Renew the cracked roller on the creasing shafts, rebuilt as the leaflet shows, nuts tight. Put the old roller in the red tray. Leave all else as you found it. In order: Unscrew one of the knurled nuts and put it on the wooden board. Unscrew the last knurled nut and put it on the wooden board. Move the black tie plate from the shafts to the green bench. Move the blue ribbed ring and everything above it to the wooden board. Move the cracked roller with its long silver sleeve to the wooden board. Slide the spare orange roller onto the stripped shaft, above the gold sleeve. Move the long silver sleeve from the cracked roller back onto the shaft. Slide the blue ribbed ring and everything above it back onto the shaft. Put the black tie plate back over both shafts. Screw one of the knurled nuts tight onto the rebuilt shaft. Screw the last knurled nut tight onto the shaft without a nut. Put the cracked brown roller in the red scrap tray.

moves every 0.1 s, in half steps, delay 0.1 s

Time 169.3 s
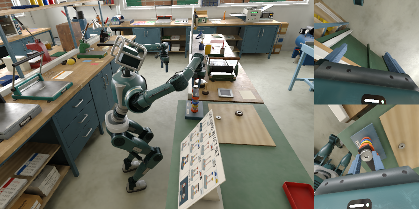C533 R565657548500600500585500447034e527614484 L510665655500600500467500595110e442623682

R503500503501616499500e484476507
R504500501501616499500
R504500501501616499500
R504500501501616499500
R504500501501616499500e483476511
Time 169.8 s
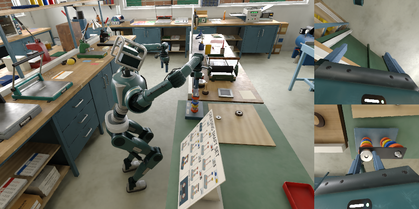C533 R564657548500600500497500400034e523609486 L510665656500600500467500595110e442623682

R504500501501614499500
R506500500501614499500e493490504
R504500499501616499500e503504497
R504500499501616499500
R504500499500616500500
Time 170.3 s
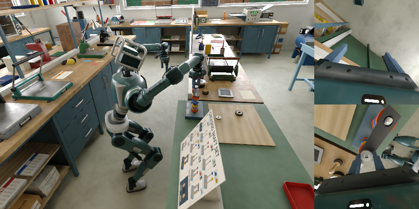C533 R565657548500600500412500453034e521606487 L511665656500600500467500595110e442623682

R503500500499590499500
R503500500499546499500
hold
hold
R501500499500500500512
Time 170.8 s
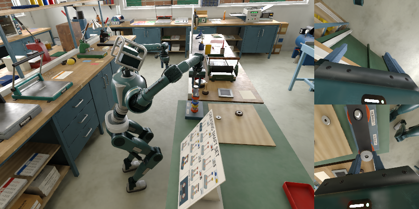C533 R565658548500600500401500513034e519604489 L511665655500600500467500595110e442623682

hold
R501500499
hold
R500500500500492500500
R500500500500456500500
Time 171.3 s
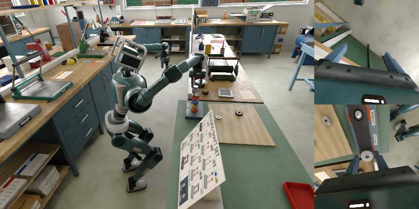C533 R565657548500600500401500513046e519604489 L511665655500600500467500595110e442623682

R500500500500418500500
R500500500499398499500
R500500500499394499500
R500500500500394500500
R500500500500394500500
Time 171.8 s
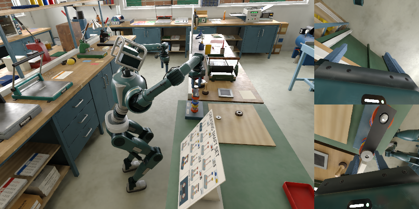C533 R565657548500600499415500447046e522608486 L511665655500600500467500595110e442623682

R500502500500394500500
R500502500500394500500e511516494
R500500500500394500500
R500500500500394500500
R500500500500394500500
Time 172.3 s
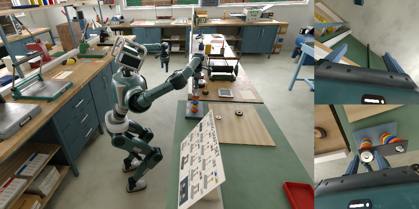C533 R565657548500600500495500400046e526613485 L511665655500600500467500595110e442623682

R500500500500394500500
R500500500500394500500e507512499
R500500500500394500500
R500500500500394500500
R500500500500394500500
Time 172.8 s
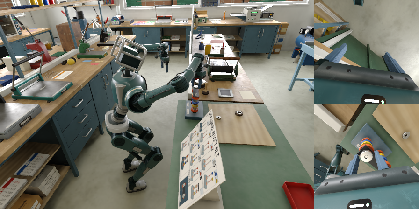C533 R565657548500600500579500439046e529618484 L511665655500600500467500595110e442623682

R500500500500394500500
R500500500500394500500e506510500
R500502500499394499500
R500500500500392500500
R500500500500394500500
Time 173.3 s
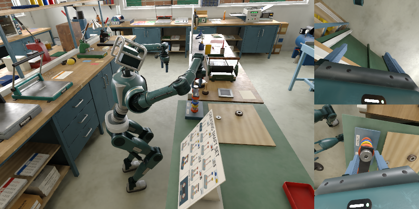C533 R565657548500600500595500531046e531622484 L511665655500600500467500595110e442623682

R501500499500394500500
R500502500500394500500e500500500
R500500500500394500500e496490499
R500498500500394500500
R500500500500400500500
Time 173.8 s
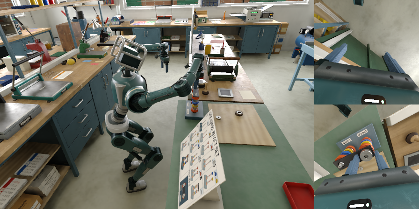C533 R565657548500600500529500596046e532623484 L511665655500600500468500595110e442623682

R500502500500436500500
hold
hold
hold
R500500500500500500476
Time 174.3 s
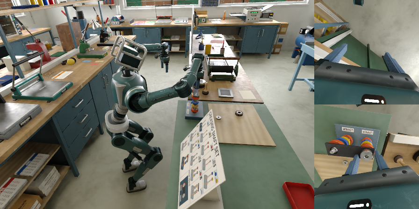C533 R565657548500600500482500598046e533625484 L511665655500600500467500595110e442623682

hold
hold
hold
hold
hold
R500500500500526500500
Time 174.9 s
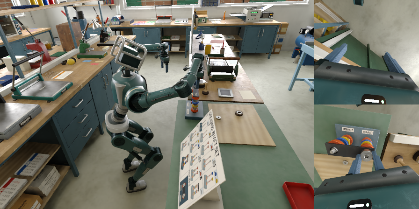C533 R565657548500600500481500598033e533625484 L511665655500600500467500595110e442623682

R500500500500570500500e493488499
R500500500500602500500
R500500500500612500500
R500500500500614500500e492482500
R501500501500616500500
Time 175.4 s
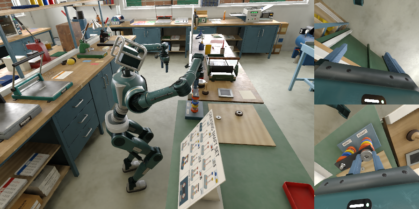C533 R565658548500600500552500585032e532623484 L511665655500600500467500595110e442623682

R501500501500616500500
R501500501500616500500e490482501
R501500501500616500500
R501500501500616500500
R503500503500614500500e487482501
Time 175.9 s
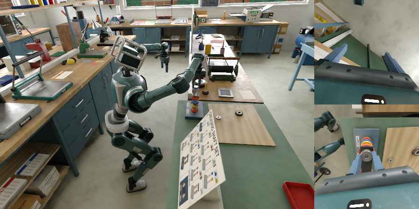C533 R565658548500600500600500497032e529618484 L511665655500600500467500595110e442623682

R503500503500614500500
R503500503500616500500
R503500503501616499500e487478504
R504500501501616499500
R504500501501616499500
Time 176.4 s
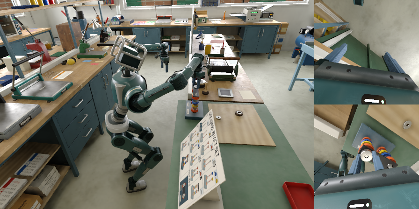C533 R564658548500600500548500412032e526613484 L511665655500600500467500595110e442623682

R504500501501616499500
R504500501501616499500e483476508
R504500501501616499500
R504500501501614499500
R504500501501614499500e491488506
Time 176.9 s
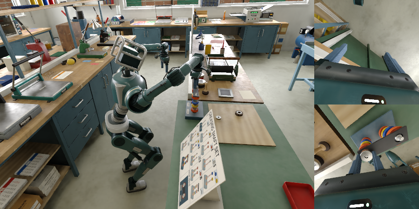C533 R564658548499600500448500415032e522608486 L510665656500600500467500595110e442623682

R503500500501616499500
R504500499501616499500e500500500
R503500500500616500500
R503500500500590500500
R503500500499546499500
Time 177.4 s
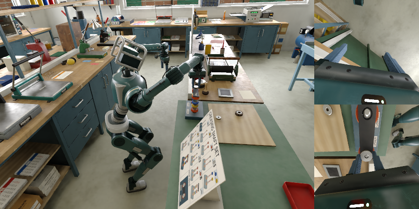C533 R565658548499600500400499501032e521606487 L511665655500600500467500595110e442623682

hold
hold
R501500499500500500514
hold
hold
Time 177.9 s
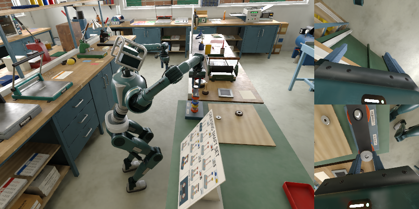C533 R565658548499600500401499513037e520605488 L511665655500600500467500595110e442623682

R500500500499498499500
R500500500499492499500
R500500500500456500500
R500500500500418500500
R500500500500398500500
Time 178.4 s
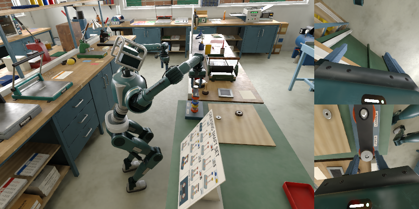C533 R565658548500600500400500492046e521605487 L511665656500600500467500595110e442623682

R500500500500394500500
R500500500500392500500
R500500500500394500500
R500500500500394500500
R500500500500394500500e510514496
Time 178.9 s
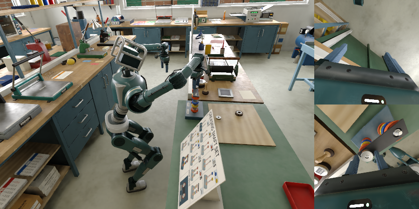C533 R565658548500600500450500414046e525612485 L511665655500600500467500595110e442623682

R500500500500394500500
R500500500499394499500
R500502500500394500500
R500502500500392500500
R500500500500392500500e507512499
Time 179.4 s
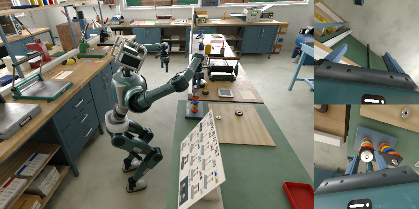C533 R565658548500600500543500410046e528616484 L511665655500600500467500595110e442623682

R500500500500394500500
R500500500500394500500
R501500499500394500500
R500500500500394500500
R500500500500394500500e506510500
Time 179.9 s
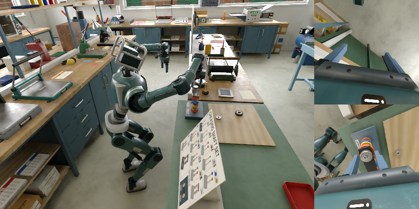C533 R565658548500600500599500484046e531620484 L511665655500600500467500595110e442623682

R500500500500394500500
R500500500500394500500
R500500500500394500500
R500500500500392500500e503506500
R500500500500392500500e496492499
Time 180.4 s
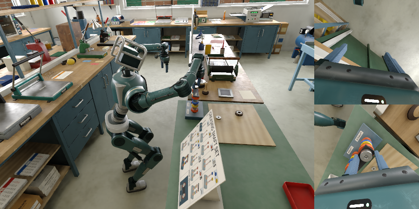C533 R565658548500600500569500572046e533624484 L511665655500600500467500595110e442623682

R500500500500394500500
R499500501500394500500
R500502500500400500500e497496500
R500500500499436499500
R500498500
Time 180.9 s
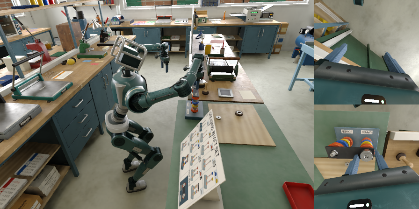C533 R565658548500600500484500599046e532624484 L511665655500600500467500595110e442623682

R500500500500496500500
hold
R500500500500500500476
hold
hold
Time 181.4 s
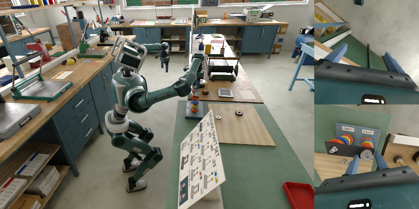C533 R565658548500600500479500598041e532623484 L511665655500600500467500595110e442623682

hold
hold
hold
R500500500500526500500
R500500500500570500500e493488499
R500500500501602501500
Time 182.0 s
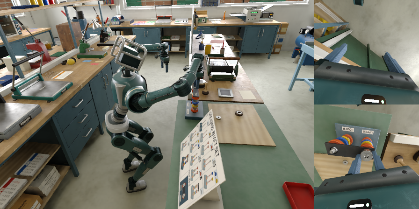C533 R565658548500600500486500599034e532623484 L511665655500600500467500595110e442623682

R500500500501614501500
R500500500500616500500e489480500
R501500501500616500500
R500500503501614499500
R500500503501614499500
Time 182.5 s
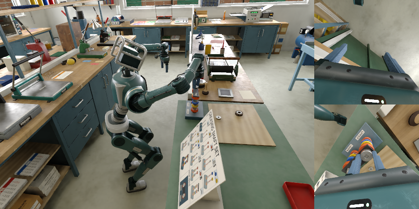C533 R565658548500600500575500566034e529619484 L511665655500600500467500595110e442623682

R501500501500616500500e489480503
R501500501500616500500
R503500503501616499500
R503500503501614499500e486478506
R503500503500614500500
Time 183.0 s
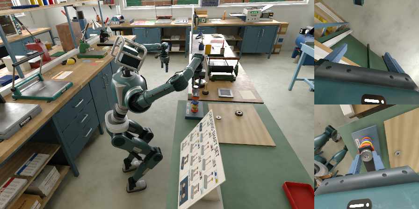C533 R565658548500600500595500468034e527614484 L510665655500600500467500595110e442623682

R503500503500616500500
R503500503501616499500
R504500501501616499500e484476507
R504500501501616499500
R504500501500616500500
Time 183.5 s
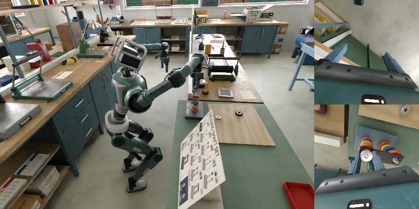C533 R564658548499600500520500402034e523609486 L510665655500600500467500595110e442623682

R504500501500614500500e493490507
R504500501500614497500e499498501
R506500500499616499500e500500500
R504500499500616500500e503502500
R504500499500616500500
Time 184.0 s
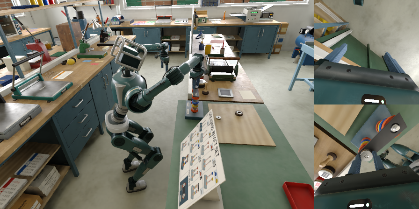C533 R564658548500600500425500434034e521606487 L510665655500600500467500595110e442623682

R504500499500616500500
R503500500500590500500
R503500500500546500500
hold
hold
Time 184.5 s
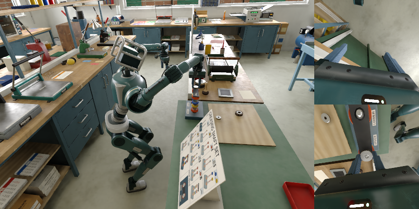C533 R565658548500600500401500510034e519604488 L511665655500600500467500595110e442623682

R501500499500500500511
hold
hold
hold
R500500500500492500500
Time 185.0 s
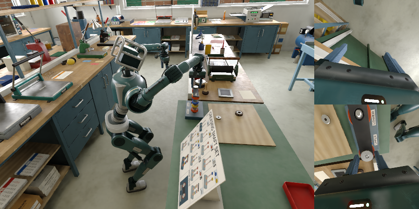C533 R565658548500600500401500511045e519604488 L511665655500600500467500595110e442623682

R500500500499452499500
R500500500499410499500
R500500500500390500500
R500500500500386500500
R501500499500386500500
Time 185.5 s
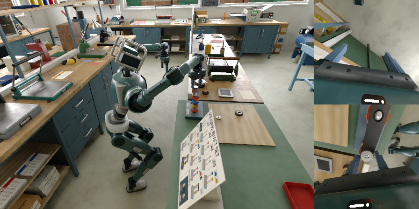C533 R565658548500600500409500459045e522607486 L511665655500600500467500595110e442623682

R500500500500384500500
R500500500500384500500
R500502500500386500500e511516497
R500502500499386499500
R500500500499386499500
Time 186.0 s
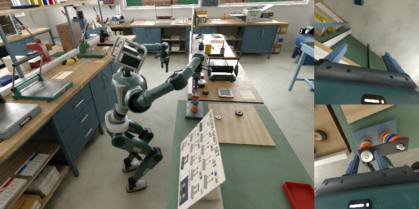C533 R565658548500600500490500401045e526613484 L511665655500600500467500595110e442623682

R500500500500384500500
R500500500500384500500
R500500500500386500500e510514501
R500500500500386500500
R500500500500386500500
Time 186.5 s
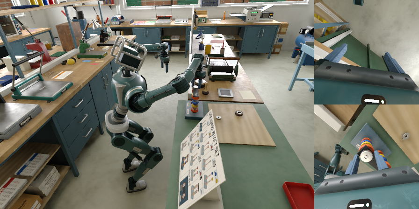C533 R565658548500600500581500441045e529618484 L511665655500600500467500595110e442623682

R500502500500384500500
R500500500500384500500e507512501
R500500500500386500500
R500500500500386500500
R500500500500384500500
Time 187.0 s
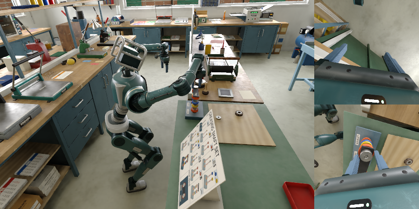C533 R565658548500600500592500540045e531622484 L511665655500600500467500595110e442623682

R500500500500386500500e504506501
R500500500499386499500e497492500
R500500500499386499500
R500500500500392500500
R500500500500430500500
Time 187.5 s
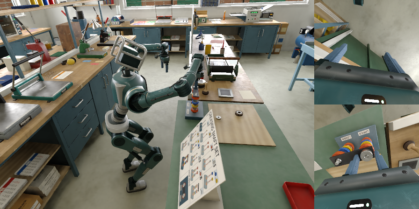C533 R565658548500600500512500599045e532624484 L511665655500600500467500595110e442623682

R500500500
R500500500500496500500
hold
R500500500500500500477
hold
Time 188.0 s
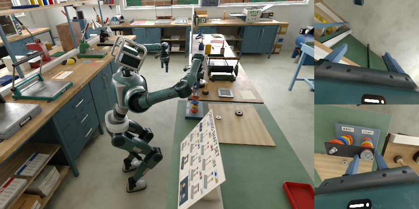C533 R565658548500600500481500598045e533626484 L511665655500600500467500595110e442623682

hold
hold
hold
hold
R500500500500526500500e494490500
R500500500500570500500
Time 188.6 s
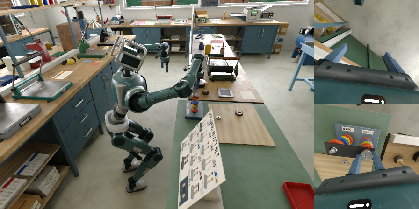C533 R565658548500600500480500598033e533626484 L511665655500600500467500595110e442623682

R500500500500602500500
R500500500500614500500
R500500500500616500500e492482500
R501500501501616501500
R501500501500614500500
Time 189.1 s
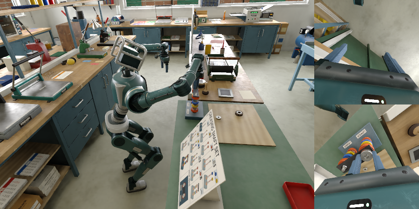C533 R565658548500600500561500579033e531622484 L511665655500600500468500595110e442623682

R501500501500616500500e490482501
R501500501500616500500
R501500501501616499500
R503500503501614499500e489480503
R503500503500616500500
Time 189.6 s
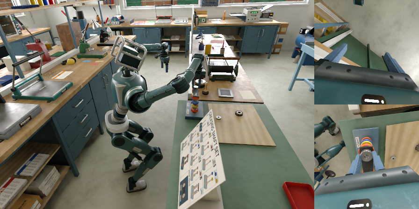C533 R565658548500600500599500487033e529618484 L511665655500600500467500595110e442623682

R503500503501616499500
R503500503501616499500
R501500501500614500500e486478506
R501500501500616500500
R501500501500616500500
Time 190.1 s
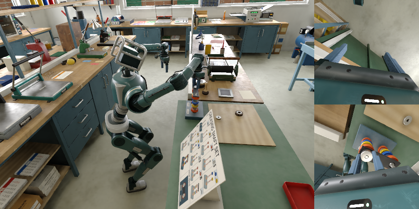C533 R565658548500600500539500408032e526613485 L511665655500600500467500595110e442623682

R501500501500616500500
R501500501500614500500e483476508
R501500501500614500500
R501500501501616499500e489486506
R501500501501616499500
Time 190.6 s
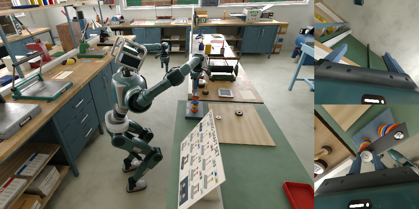C533 R565658548500600500440500420032e522607487 L511665655500600500467500595110e442623682

R501500501500614500500e500500500
R501500501500616500500
R501500501501592499500
R501500501501550499500
R503500500500518500500
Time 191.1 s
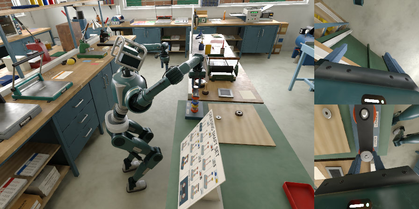C533 R565658548500600500400500504035e520605487 L511665655500600500467500595110e442623682

hold
hold
R503500500500502500511
hold
hold
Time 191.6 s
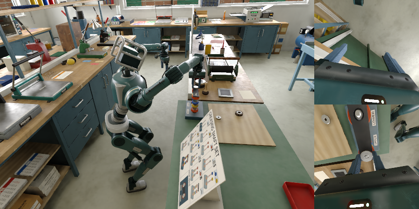C533 R565658548500600500401500511038e520605488 L511665655500600500467500595110e442623682

hold
R500500500500476500500
R500500500500432500500
R500500500500400500500
R499500499500388500500
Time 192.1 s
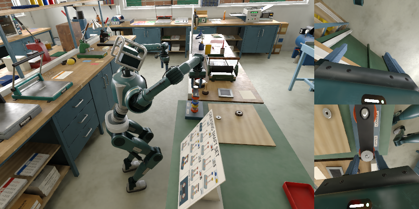C533 R565658548500600500401500490045e521606487 L511665655500600500467500595110e442623682

R499500499500386500500
R500500500500386500500
R500500500500388500500
R500500500500388500500e510516496
R500500500499388499500
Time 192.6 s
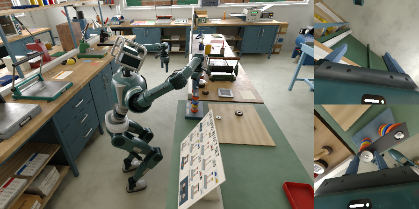C533 R565658548500600500457500410045e526613485 L511665655500600500467500595110e442623682

R500500500499386499500
R500500500500386500500
R500502500500388500500e508516497
R500500500500388500500
R500500500500386500500
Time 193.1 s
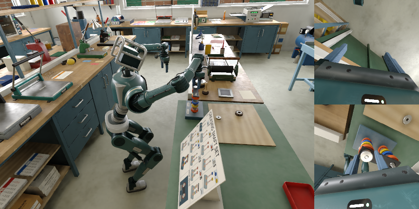C533 R565658548500600500555500416045e529617484 L511665655500600500467500595110e442623682

R500500500500386500500
R500502500500388500500e508514500
R500500500500412500500
R500500500500456500500
R500500500500488500500
